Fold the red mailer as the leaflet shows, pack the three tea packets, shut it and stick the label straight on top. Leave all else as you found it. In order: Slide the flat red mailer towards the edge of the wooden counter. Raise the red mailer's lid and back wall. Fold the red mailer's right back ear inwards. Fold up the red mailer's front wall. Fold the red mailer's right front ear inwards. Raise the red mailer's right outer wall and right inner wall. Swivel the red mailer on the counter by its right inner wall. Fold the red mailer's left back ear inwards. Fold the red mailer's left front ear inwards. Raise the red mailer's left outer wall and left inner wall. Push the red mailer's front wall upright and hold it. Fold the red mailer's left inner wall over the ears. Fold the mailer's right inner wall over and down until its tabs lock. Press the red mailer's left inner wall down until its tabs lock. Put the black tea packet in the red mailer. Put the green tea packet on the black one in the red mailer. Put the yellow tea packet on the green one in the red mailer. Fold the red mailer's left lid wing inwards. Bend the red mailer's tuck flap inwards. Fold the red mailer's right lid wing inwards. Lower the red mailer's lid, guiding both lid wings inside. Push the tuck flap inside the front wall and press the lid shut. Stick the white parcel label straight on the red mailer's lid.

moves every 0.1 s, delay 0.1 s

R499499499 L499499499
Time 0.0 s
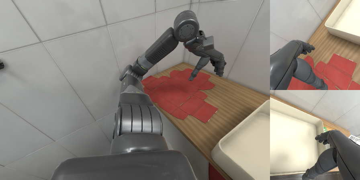C540 R592567231500600500600500507096t515488623i521606624m504606625r487607622l472604602e575525150 L564572338500600500400500493096t515512623i521394624m504394625r487393622l472396602e485574358 E586539

E491501
E469505
E437511
E404516
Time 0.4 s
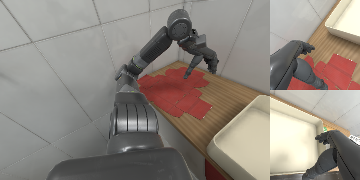C542 R591566242500600500598500519096t515488623i521606624m504606625r487607622l472604602e583524159 L551572345500600500402500481096t515512623i521394624m504394625r487393622l472396602e469573355 E579540

E378521
E360524
E357524
E365523
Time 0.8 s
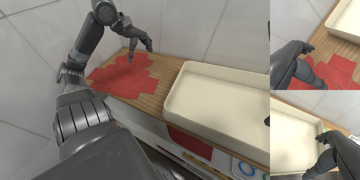C552 R568561288500600500573500569096t515488623i521606624m504606625r487607622l472604602e605519214 L478567353500600500427500431096t515512623i521394624m504394625r487393622l472396602e404568318 E547546

E387519
E419514
E454508
hold
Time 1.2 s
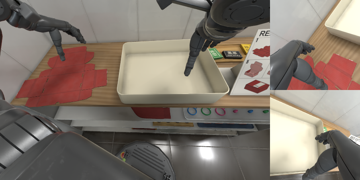C559 R537558310500600500540500592096t515488623i521606624m504606625r487607622l472604602e601516257 L429564334500600500460500408096t515512623i521394624m504394625r487393622l472396602e375566273 E524550

hold
hold
hold
hold
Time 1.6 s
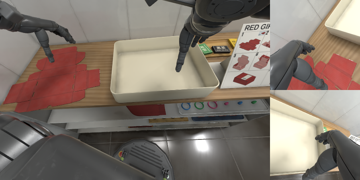C559 R535558311500600500537500593096t515488623i521606624m504606625r487607622l472604602e600516259 L427564333500600500463500407096t515512623i521394624m504394625r487393622l472396602e374566270 E522550

hold
R501498499 L501497499
R501494498e499497500 L501493499e501498501
R500487498501500500500e498491498 L500487498501500500500e501494501
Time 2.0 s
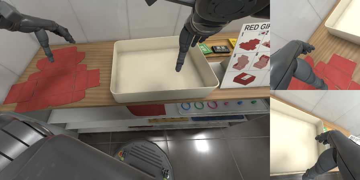C559 R535558311500600500537500593096t515488623i521606624m504606625r487607622l472604602e601517259 L427564333500600499463500407096t515512623i521394624m504394625r487393622l472396602e374566270 E522550

R500481498e497485496 L500481497e500487499
R500478497e497482495 L500478497e500481499
R500472498e496477494 L501471499e500474500
R501472498e496476494 L501472499e499473499
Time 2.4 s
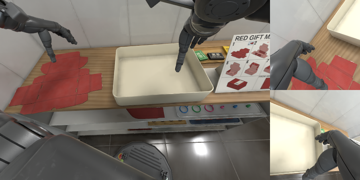C557 R537558314500600501537499593096t515488623i521606624m504606625r487607622l472604602e601519262 L428564337500600500462501407096t515512623i521394624m504394625r487393622l472396602e376569275 E522550

R501474499e496476494 L501474499e499474498
R501478500e497478495 L501477499e499476497
R501478500e497478495 L501476499e499475497
R501477500e497478495 L501476500e499476497
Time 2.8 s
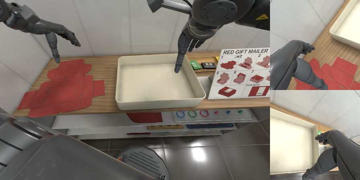C554 R539559320500600500538500593096t515488623i521606624m504606625r487607622l472604602e602520264 L431565342500600500462500407096t515512623i521394624m504394625r487393622l472396602e378567280 E522550

R501477499e497478496 L501477500e499476497
R501477499e497477496 L501476500e499476497
R501478500e497478497 L501477499e499477498
R502480500e498480497 L501479499e500479498
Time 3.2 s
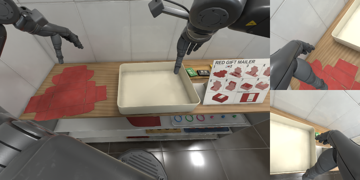C553 R541560324500600500538500593096t515488623i521606624m504606625r487607622l472604602e603522266 L432566346500600500462500407096t515512623i521394624m504394625r487393622l472396602e379568283 E522550

R502480500e498480498 L501480500e500480499
R501478500e498479498 L501478500e500479499
R501479500e497480499 L501478500e500479500
R501482499e498482499 L501481500e501482500
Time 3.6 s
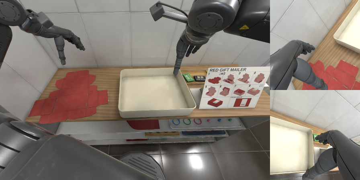C552 R542561327500600500538500593096t515488623i521606624m504606625r487607622l472604602e604523267 L433567349500600500462500407096t515512623i521394624m504394625r487393622l472396602e380569285 E522550

R501484499e499483500 L501483500500500500500e502486501
R501487500e499485501 L502487499e503491501
Le503497501
R501499499499500500500 L501498499
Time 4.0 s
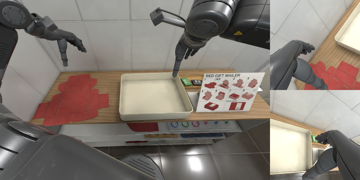C551 R543564328500600500538499593096t515488623i521606624m504606625r487607622l472604602e604525268 L434570350500600500462500407096t515512623i521394624m504394625r487393622l472396602e381570286 E522550

hold
R501497499
hold
L501498499
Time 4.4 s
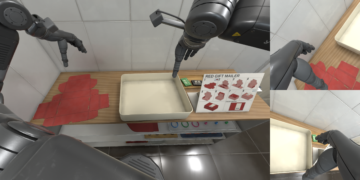C551 R543564328500600500538500593096t515488623i521606624m504606625r487607622l472604602e604524268 L434570350500600500462500407096t515512623i521394624m504394625r487393622l472396602e381571286 E522550

L501499501
L499503506500498499500e503504503
L496511514499496498500e506512505
L493520523499494497500e509519506
